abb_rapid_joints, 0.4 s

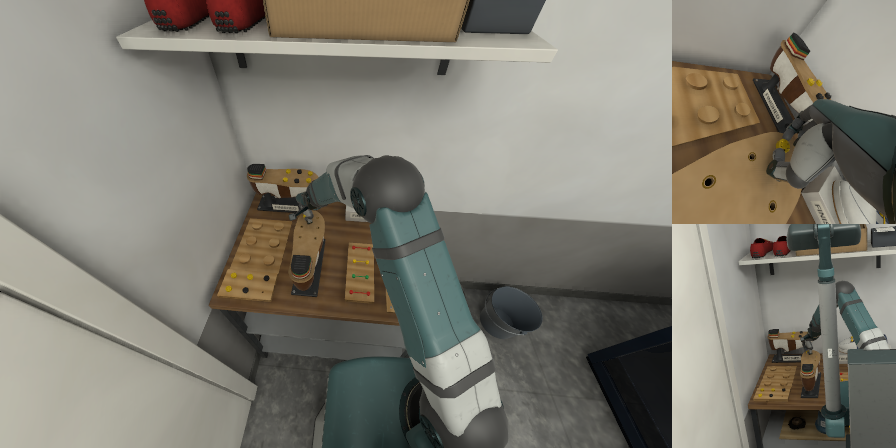R joints -30 44 93 6 0, 610 338 128, 0 0 -100, 86 50 0, 9, tips 19 30 107, 18 63 108, 6 45 69. Torso joints 652. Base. Head 5 50. Camera 16 180 813, 64 6 -77, 9 -100 0
MoveAbsJ [-30.2,43.7,93.2,5.8,-0.1], vmax, fine, tool0;
g_MoveTo 9.1;
Set_thumb [19.2,30.0,106.6];
Set_index [17.9,63.2,107.8];
Set_middle [6.2,45.0,69.0];
Set_torso [651.7];
Set_base [0.0,0.0,0.0];
Set_head [5.0,50.1];

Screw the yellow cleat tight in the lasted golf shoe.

MoveAbsJ [-30.2,43.8,93.0,6.0,-0.1], vmax, fine, tool0;
g_MoveTo 7.8;
Set_thumb [5.2,31.5,106.5];
Set_index [29.5,61.8,108.1];
Set_middle [6.2,45.0,68.8];
Set_head [5.1,50.1];
